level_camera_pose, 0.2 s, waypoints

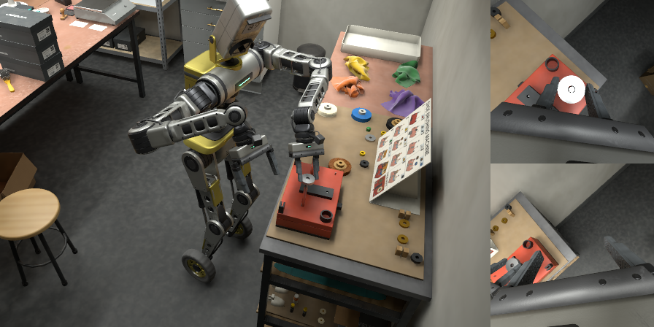R 76 879 896, 38 82 -43, -75 0 -66, 110. L 248 1001 1039, 12 82 -56, -98 -1 -22, 47. Base. Camera 1232, 2 67 74, 100 -3 0
R519720474538582457425500434110 L562750510512582444402499478047 B500500500

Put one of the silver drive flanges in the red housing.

L562752510512582444402500478037
